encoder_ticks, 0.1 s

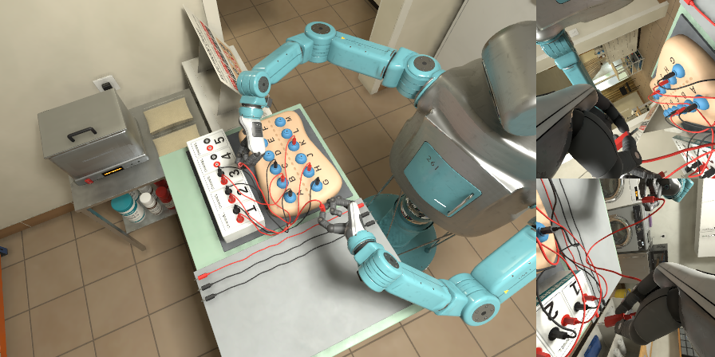R joints 96 67 -78 88 115 -54 -82, 593 -343 1095, 60 -3 -80, 12 99 4, 0, tips 9 37 123, 18 56 125, 7 45 63. L joints 65 8 -41 85 100 -72 -122, 496 -108 1104, 43 -82 -37, 89 46 2, 2, tips 18 -34 106, 19 -56 107, 7 -45 63. Torso joints 304. Base. Camera 757 87 1896, -22 -39 -89, -83 56 -3
3143,2815,1156,3044,3351,1436,1119,0,9,37,123,18,56,125,7,45,63,2784,2143,1584,3020,3181,1234,658,2,18,-34,106,19,-56,107,7,-45,63,304,0,0,2048

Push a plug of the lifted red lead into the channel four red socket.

3174,2808,1112,3154,3290,1491,1236,0,17,57,116,20,35,115,7,45,63,2785,2148,1585,3032,3176,1239,673,0,19,-45,101,21,-46,100,7,-45,63,304,0,0,2048
